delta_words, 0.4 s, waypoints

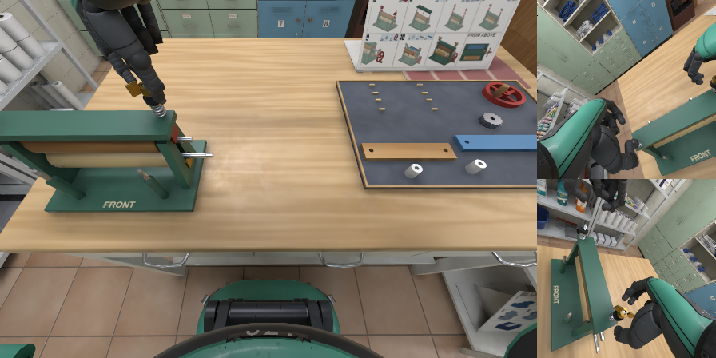R -168 169 248, -1 100 0, -71 -1 71, 46, tips 14 16 124, 23 78 125, 6 78 125, -10 39 63, -22 39 59. L -381 103 205, -1 100 1, 8 1 -100, 18, tips 17 -24 107, 17 -70 107, 6 -43 74, -10 -40 66, -21 -39 60. Base. Head 0 46. Camera 379, 0 87 50, 100 0 0

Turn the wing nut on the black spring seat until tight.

R left 29 up 9 away 3 ccw 4 open 1t500500500i500500500m500500500r500500501l500500500 L right 0 ccw 1 open 1t499501500i500500500m500500500r500500499l500500500 B500500500
